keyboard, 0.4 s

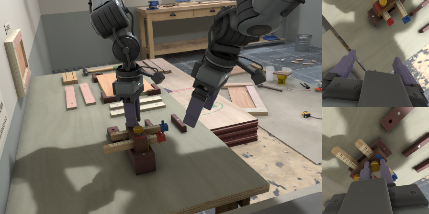R -100 366 795, 0 100 0, 23 0 97, 24. L 72 291 658, -32 93 17, 47 0 88, 94. Base. Camera 482, -2 38 92, 100 6 0

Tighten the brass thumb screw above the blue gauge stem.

R> e42 x24
